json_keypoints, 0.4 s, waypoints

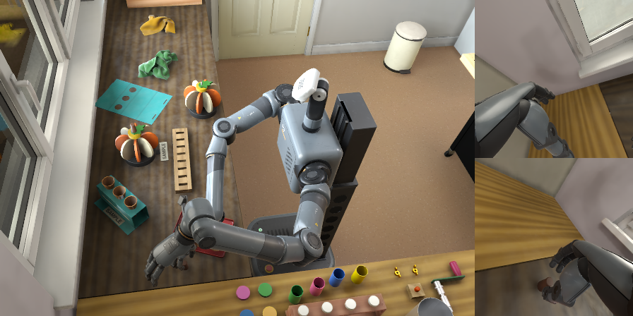R 562 289 72, -3 2 -100, 77 64 -1, 39, tips 17 19 123, 26 75 125, 6 75 124, -13 40 67. L 603 452 426, 0 0 -100, -91 -42 0, 96, tips 17 13 122, 29 -106 123, 6 -107 125, -18 -107 121. Base. Camera 519 968 1541, -12 -61 -78, -99 16 3
{"right": {"points": [565.0, 286.7, 191.6, 539.2, 270.3, 71.8, 584.7, 308.4, 71.5], "thumb": [17.0, 19.0, 123.4], "index": [26.1, 75.0, 124.6], "middle": [5.6, 74.6, 124.4], "ring": [-13.1, 40.1, 66.6]}, "left": {"points": [602.4, 452.1, 545.6, 550.2, 427.9, 425.4, 655.5, 476.5, 425.8], "thumb": [16.9, 12.6, 122.0], "index": [29.1, -106.0, 123.5], "middle": [5.6, -106.9, 124.6], "ring": [-18.0, -107.0, 121.0]}, "base": [0.0, 0.0, 0.000]}

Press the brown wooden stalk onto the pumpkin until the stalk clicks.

{"right": {"points": [568.7, 279.2, 184.5, 543.5, 263.7, 64.5, 589.3, 301.4, 64.7], "thumb": [17.1, 19.2, 123.4], "index": [26.0, 75.3, 124.6], "middle": [5.6, 74.0, 124.2], "ring": [-13.1, 40.1, 66.7]}, "left": {"points": [602.4, 452.0, 545.5, 550.3, 427.8, 425.3, 655.6, 476.5, 425.8]}}
